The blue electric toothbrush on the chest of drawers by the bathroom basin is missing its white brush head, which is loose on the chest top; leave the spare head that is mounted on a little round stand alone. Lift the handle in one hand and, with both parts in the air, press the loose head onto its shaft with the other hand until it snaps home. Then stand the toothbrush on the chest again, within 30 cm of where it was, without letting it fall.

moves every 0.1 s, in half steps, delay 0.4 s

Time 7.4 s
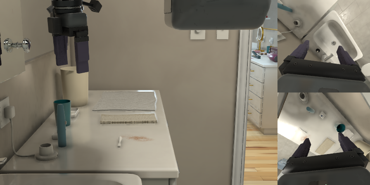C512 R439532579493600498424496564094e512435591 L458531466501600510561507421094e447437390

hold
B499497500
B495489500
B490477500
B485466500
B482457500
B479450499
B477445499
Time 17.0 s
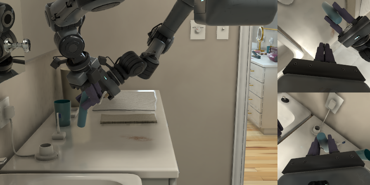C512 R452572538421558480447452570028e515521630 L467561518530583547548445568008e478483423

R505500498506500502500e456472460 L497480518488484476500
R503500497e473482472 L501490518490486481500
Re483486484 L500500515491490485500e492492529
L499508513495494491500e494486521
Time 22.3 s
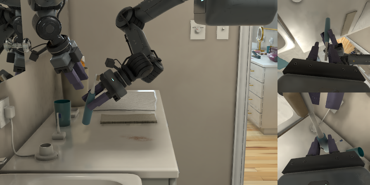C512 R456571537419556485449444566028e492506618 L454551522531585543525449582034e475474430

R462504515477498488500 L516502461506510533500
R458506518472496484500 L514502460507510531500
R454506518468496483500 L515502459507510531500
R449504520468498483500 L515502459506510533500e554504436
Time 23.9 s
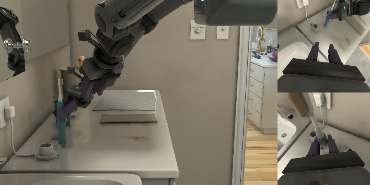C512 R429585544435558451440499580028e507506636 L467552485462569561581493558034e526478377

hold
hold
hold
R500502500500500500537
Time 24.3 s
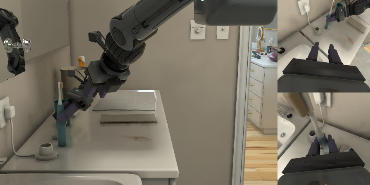C512 R429587544435558451440499580028e507507635 L469551482457564564583500556034e531478375

hold
hold
hold
hold
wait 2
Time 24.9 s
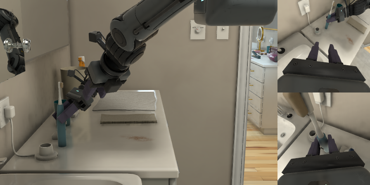C512 R429587544435558451440499580037e507507635 L468551482457564564583500556034e531478375

R511488509
R526476521
R540464534
R549454538
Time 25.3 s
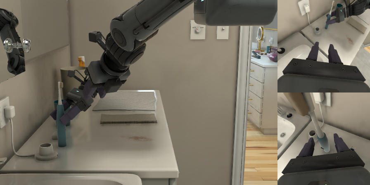C512 R429587544435558451440499580065e507507635 L468551482457564564583500556034e531478375

R549448537
R548446537
R541446532
R536452528
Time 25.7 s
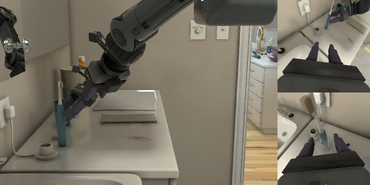C512 R436581549435558451440499580065e514501644 L468551482457564564583500556034e531478375

R530460523
R523466518
R513480510
R505492504
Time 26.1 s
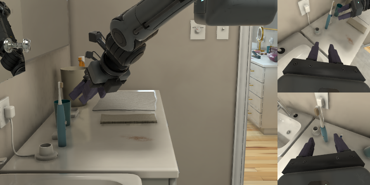C512 R446569557434558451440499580065e524493653 L468551482457564564583500556034e531478375

hold
hold
hold
hold
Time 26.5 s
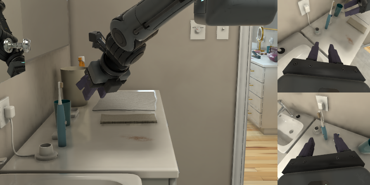C512 R451563560434558451440499580065e528489656 L468551482457564564583500556034e531478375

hold
hold
hold
hold
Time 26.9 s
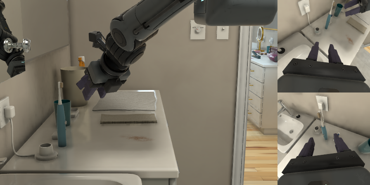C512 R451563560435558451440499580065e528489656 L468551482457564564583500556034e531478375

hold
hold
hold
hold
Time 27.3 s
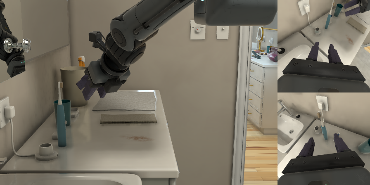C512 R451563560435558451440499580065e528489656 L468551482457564564583500556034e531478375

done
